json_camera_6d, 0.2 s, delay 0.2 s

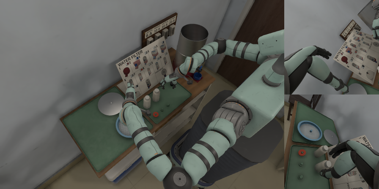R 157 -42 1051, 3 59 81, -100 -2 5, 46, tips 12 10 104, 18 68 105, 3 69 105. L -52 0 882, -5 7 100, 10 99 -7, 81, tips 13 11 103, 18 -89 104, 4 -89 105. Base. Camera 1870, 0 -55 -83
{"right": {"position": [0.157, -0.042, 1.051], "rotation": [-0.041, 0.811, -0.584, -0.999, -0.018, 0.046], "gripper": 0.046, "thumb": [0.012, 0.010, 0.104], "index": [0.018, 0.068, 0.105], "middle": [0.003, 0.069, 0.105]}, "left": {"position": [-0.052, 0.000, 0.882], "rotation": [0.993, -0.101, 0.060, 0.105, 0.992, -0.067], "gripper": 0.081, "thumb": [0.013, 0.011, 0.103], "index": [0.018, -0.089, 0.104], "middle": [0.004, -0.089, 0.105]}, "base": [0.000, 0.000, 0.000]}

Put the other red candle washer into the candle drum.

{"right": {"position": [0.117, 0.040, 1.080], "rotation": [0.024, 0.828, -0.560, -1.000, 0.019, -0.013], "gripper": 0.047, "thumb": [0.013, 0.010, 0.104], "index": [0.018, 0.068, 0.105], "middle": [0.003, 0.069, 0.105]}, "left": {"position": [-0.052, 0.000, 0.882], "rotation": [0.993, -0.101, 0.059, 0.105, 0.992, -0.065], "gripper": 0.081, "thumb": [0.013, 0.011, 0.103], "index": [0.018, -0.089, 0.104], "middle": [0.003, -0.089, 0.106]}, "base": [0.000, 0.000, 0.000]}
